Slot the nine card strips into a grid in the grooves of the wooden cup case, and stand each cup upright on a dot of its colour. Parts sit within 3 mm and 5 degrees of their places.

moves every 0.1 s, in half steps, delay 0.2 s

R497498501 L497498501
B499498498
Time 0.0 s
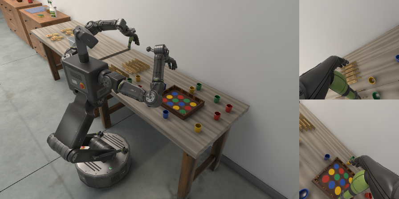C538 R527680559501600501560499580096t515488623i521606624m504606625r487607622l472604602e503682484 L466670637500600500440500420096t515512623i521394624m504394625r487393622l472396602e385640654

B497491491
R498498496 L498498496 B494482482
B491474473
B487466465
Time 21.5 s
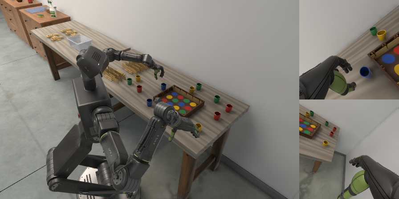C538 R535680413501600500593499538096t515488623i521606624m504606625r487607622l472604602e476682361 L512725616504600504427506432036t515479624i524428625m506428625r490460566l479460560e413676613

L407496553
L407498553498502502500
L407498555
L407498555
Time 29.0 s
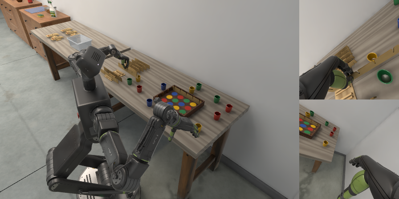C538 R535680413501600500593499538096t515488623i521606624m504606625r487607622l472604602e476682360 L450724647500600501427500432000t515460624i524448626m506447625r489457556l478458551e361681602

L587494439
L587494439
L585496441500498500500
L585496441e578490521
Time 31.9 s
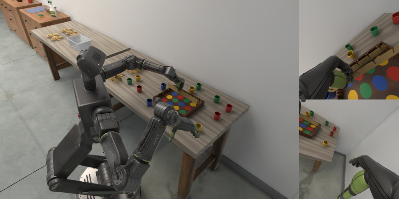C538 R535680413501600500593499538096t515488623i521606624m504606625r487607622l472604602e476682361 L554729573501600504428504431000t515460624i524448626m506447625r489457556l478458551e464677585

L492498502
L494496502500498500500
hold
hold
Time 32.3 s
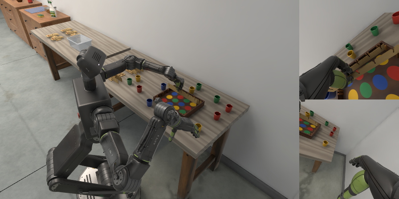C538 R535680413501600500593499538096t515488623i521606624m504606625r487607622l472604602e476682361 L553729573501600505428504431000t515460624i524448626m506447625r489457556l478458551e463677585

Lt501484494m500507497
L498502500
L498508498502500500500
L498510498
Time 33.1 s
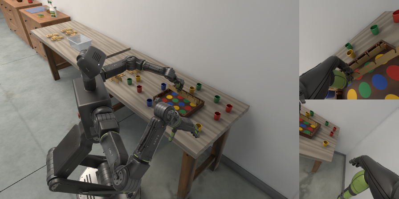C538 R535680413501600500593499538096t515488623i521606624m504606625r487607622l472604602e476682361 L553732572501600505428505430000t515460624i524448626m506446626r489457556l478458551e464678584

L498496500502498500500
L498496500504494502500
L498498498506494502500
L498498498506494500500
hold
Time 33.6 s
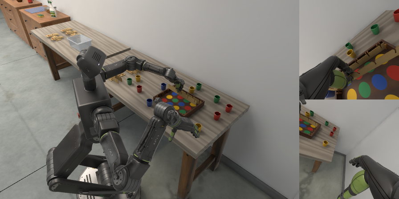C538 R535680413501600500593499538096t515488623i521606624m504606625r487607622l472604602e476682361 L553732572500600508430505429000t515460624i524448626m506446626r489457556l478458551e465678583

hold
L498498502
hold
Lt502485494m499509495
hold
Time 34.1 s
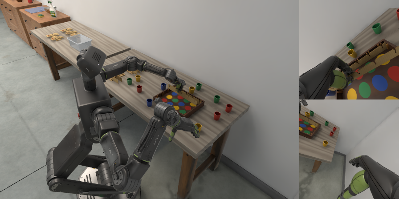C538 R535680413501600500593499538096t515488623i521606624m504606625r487607622l472604602e476682361 L553731572500600510432507427000t515460624i524448626m506446626r489457556l478458551e466678582

L498502502498500500500
L496510502
L496516502
L500510498
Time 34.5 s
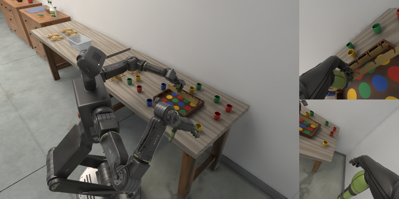C538 R535680413501600500593499538096t515488623i521606624m504606625r487607622l472604602e476682361 L554732572500600509432506427000t515460624i524448626m506447625r489457556l478458551e466679582

L502504498
L500508498
L498516502498500498500
L496522502496500496500
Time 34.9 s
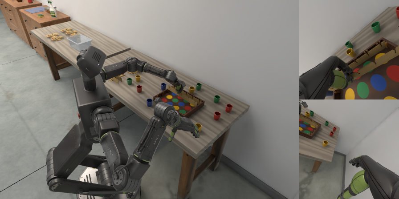C538 R535680413501600500593499538096t515488623i521606624m504606625r487607622l472604602e476682361 L554735572500600509432506427000t515460624i524448625m506447625r489457556l478458551e466680582

L494526504496500496500
L496524502
L496518502498500498500
L496508502
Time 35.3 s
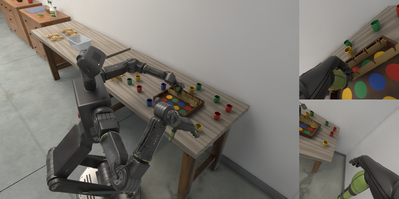C538 R535680413501600500593499538096t515488623i521606624m504606625r487607622l472604602e476682361 L553740572502600507432506427000t515460624i524448625m506447625r489457556l478458551e465683583

Le500492500
L498498502
hold
Lt502488496i498507497m500506497
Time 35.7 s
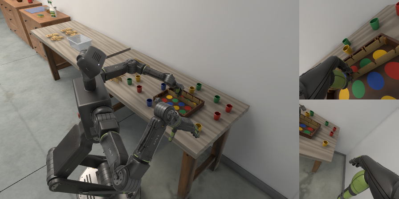C538 R535680413501600500593499538096t515488623i521606624m504606625r487607622l472604602e476682360 L553742572502600506432506427000t515460624i524448625m506447625r489457556l478458551e465683583

Lt501496499i499502499m500502499
Lt500501500i500499500m500499500
L496498502500502500500t500503500i500497500m500497500
L496496502t500505500i500495500m500495500
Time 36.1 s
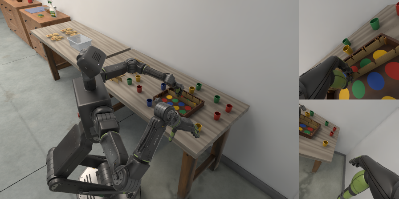C538 R535680413501600500593499538096t515488623i521606624m504606625r487607622l472604602e476682361 L553742572502600506432506427000t515461624i524447626m506446626r489457556l478458551e465683583

L498486502t500518500i500482500m500483500r500502504l500501502
L498470500t500516500i500483500r500501503l501502505
L494446502r500502507l500501504
L486430508t500504500r500501504
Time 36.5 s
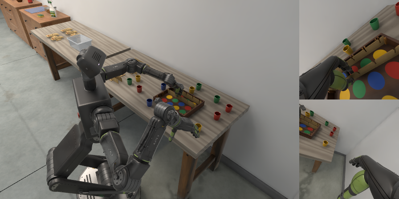C538 R535680413501600500593499538096t515488623i521606624m504606625r487607622l472604602e476682361 L553740572502600506431506428021t515472624i524436626m506435626r490458558l478459552e464682584

L456442526500502500500r500500504l500500502
L426466547r500500502
L411484559r500500502l501500502e423486569
L407490561r500500502l501500502e415486565
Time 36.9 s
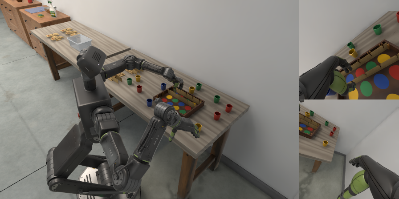C538 R536680413501600500593499538096t515488623i521606624m504606625r487607622l472604602e476682361 L547729576502600506431506428036t515479624i524428625m506428626r490459563l478460557e456676592

L407494559498502502500r500500502
L407494559
L407494559r500501501l500501501
L409494559
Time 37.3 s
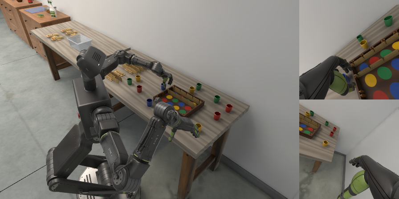C538 R535680413501600500593499538096t515488623i521606624m504606625r487607622l472604602e476682361 L527727589502600505430506429036t515479624i524428625m506428626r490459565l478460559e437675606

L409494559498502500500e398498529
L407494559l501500500
L407494557498502502500
L407496557
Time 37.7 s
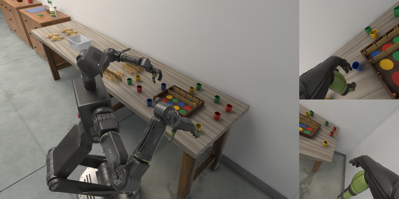C538 R535680413501600500593499538096t515488623i521606624m504606625r487607622l472604602e476682361 L508726603503600505429505429036t515479624i524428625m506428626r490460566l478461560e414676613

L409496559
L409496559498502502500
L409498557
L409500557
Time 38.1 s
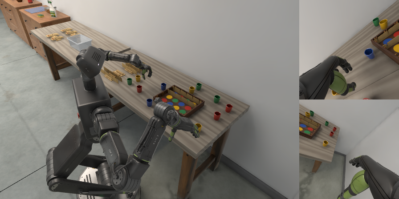C538 R535680413501600500593499538096t515488623i521606624m504606625r487607622l472604602e476682361 L487725616502600504429504430036t515479624i524428625m506428626r490460566l479461559e390678613

L409500557498500500500
L409500557498502500500
L409502557498502502500
L411502559e430512461
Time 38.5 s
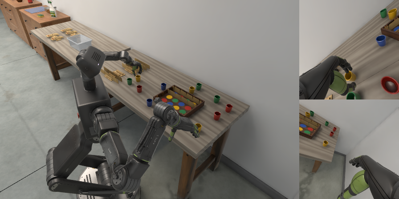C538 R535680413501600500593499538096t515488623i521606624m504606625r487607622l472604602e476682361 L467725628502600503428503431036t515479624i524428625m506428626r490460566l479461559e369681607

L411502559498502500500e438516461
L411504557e448518463
L411506557
L411506557500502502500
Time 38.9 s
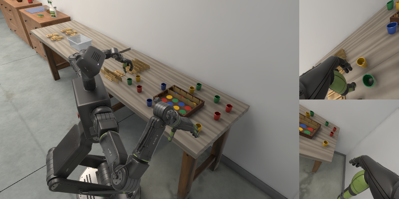C538 R535680413501600500593499538096t515488623i521606624m504606625r487607622l472604602e476682361 L447725641501600501427502432036t515479624i524428625m506428626r490460566l479461559e355684598

L411504559
L413504559
L411506557498502500500e482510482
L413508557e490516488
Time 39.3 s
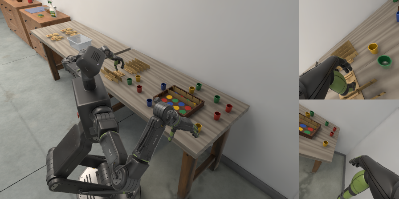C538 R535680413501600500593499538096t515488623i521606624m504606625r487607622l472604602e476682361 L427727654501600501426501432036t515479624i524428625m506428626r490460566l479461559e348685592

L426518549
L444530537
L468534522
L490526508
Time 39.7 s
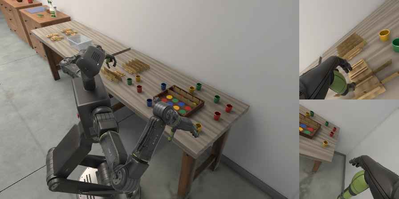C538 R535679413501600500593499538096t515488623i521606624m504606625r487607622l472604602e476682360 L409730666501600500426501433036t515479624i524428625m506428626r490460566l479461559e346688590

L502514500
L502504500500500502500
hold
hold
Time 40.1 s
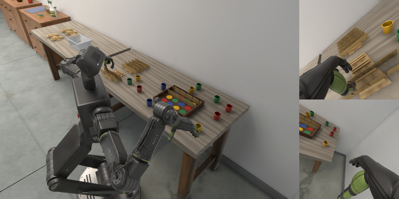C538 R535680413501600500593499538096t515488623i521606624m504606625r487607622l472604602e476682361 L406735667500600500426500433036t515479624i524428625m506428626r490460566l479461559e346688590

hold
hold
L506498498
L508498498
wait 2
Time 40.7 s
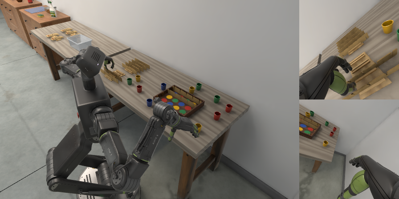C538 R535680413501600500593499538096t515488623i521606624m504606625r487607622l472604602e476682361 L407735667500600500426500433036t515479624i524428625m506428626r490460566l479461559e346688590

L502500498t500499500i500502500m500502500
L502508498t500495500i500505500m500506500
L502516496i500505500
L502526496t500495500i500506500m500506500
